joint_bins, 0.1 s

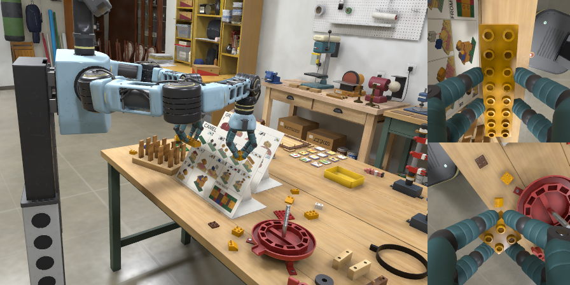R joints 97 57 -94 96 94 -92 56, 500 -285 1101, 0 0 -100, 95 -31 0, 2, tips 18 -7 131, 19 11 130, -19 14 131, -19 -12 130. L joints 81 24 -84 101 82 -93 94, 430 27 1051, 1 -1 -100, -96 -29 0, 25, tips 19 20 130, 19 -21 131, -19 -21 131, -19 21 131. Torso joints 802. Base. Camera -8 -1240 1501, 38 87 -33, 92 -37 7

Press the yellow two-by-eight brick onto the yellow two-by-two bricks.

128 128 128 128 128 128 128 0 128 128 128 128 128 128 128 128 128 128 128 128 127 128 128 128 127 128 128 24 128 128 128 128 128 128 128 128 128 128 128 128 128 128 128 128
